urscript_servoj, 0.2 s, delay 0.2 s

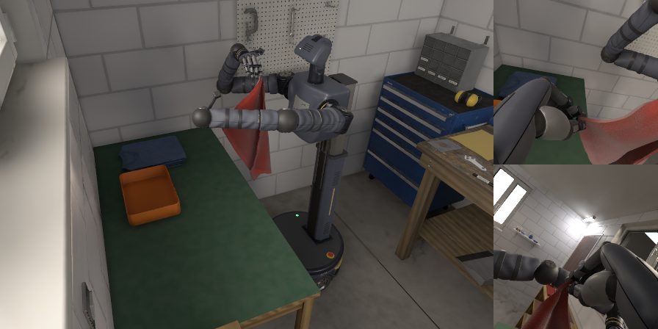R joints 80 34 -31 120 104 -51 8, 357 16 781, 5 79 -62, 6 61 79, 0, tips 15 42 124, 22 52 126, 4 44 124, -13 47 122, -27 49 109. L joints 109 15 -112 40 -3 95 150, 552 35 625, -72 -26 -64, -29 96 -7, 0, tips 15 -40 125, 22 -52 126, 3 -45 124, -12 -47 122, -28 -49 109. Torso joints 744. Base. Camera 1007 1296 1333, -35 -74 -58, -91 42 1
servoj([1.3978, 0.5848, -0.5446, 2.0973, 1.8218, -0.8876, 0.1351]) # right
rq_move(255) # right
set_thumb([0.015, 0.042, 0.124]) # right
set_index([0.022, 0.052, 0.126]) # right
set_middle([0.004, 0.044, 0.124]) # right
set_ring([-0.013, 0.047, 0.122]) # right
set_little([-0.027, 0.049, 0.109]) # right
servoj([1.8955, 0.2574, -1.9553, 0.7051, -0.0599, 1.6614, 2.6252]) # left
rq_move(255) # left
set_thumb([0.015, -0.040, 0.125]) # left
set_index([0.022, -0.052, 0.126]) # left
set_middle([0.003, -0.045, 0.124]) # left
set_ring([-0.012, -0.047, 0.122]) # left
set_little([-0.028, -0.049, 0.109]) # left
set_torso([0.744])
set_base([0.000, 0.000, 0.0000])

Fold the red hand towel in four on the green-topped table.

servoj([1.3869, 0.6292, -0.5901, 2.2021, 1.6867, -0.8387, 0.2623]) # right
set_thumb([0.019, 0.073, 0.108]) # right
set_index([0.019, 0.031, 0.117]) # right
set_middle([0.005, 0.038, 0.120]) # right
set_ring([-0.013, 0.048, 0.122]) # right
servoj([1.9503, 0.2216, -1.9561, 0.6055, -0.1036, 1.6183, 2.6061]) # left
set_thumb([0.019, -0.075, 0.107]) # left
set_index([0.018, -0.031, 0.117]) # left
set_middle([0.005, -0.038, 0.120]) # left
set_base([0.000, 0.000, 0.0002])
